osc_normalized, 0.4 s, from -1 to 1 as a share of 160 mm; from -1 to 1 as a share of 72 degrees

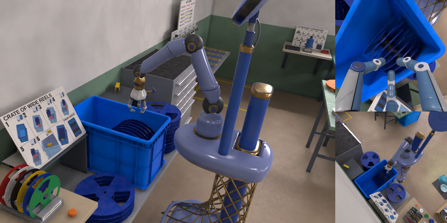R 477 34 466, 5 -12 -99, -27 95 -13, 30, tips 0 -23 146, 19 11 147, -19 11 147. Base. Camera -183 1425 1293, 29 -83 -47, -92 -37 10

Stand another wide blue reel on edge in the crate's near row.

[-0.259, 0.694, 0.048, -0.166, -0.079, 0.197, 0.57, 0.000, 0.000, 0.000, 0.000, 0.000, 0.000, 0.000, 0.000, 0.000, 0.000, 0.000, 0.000]
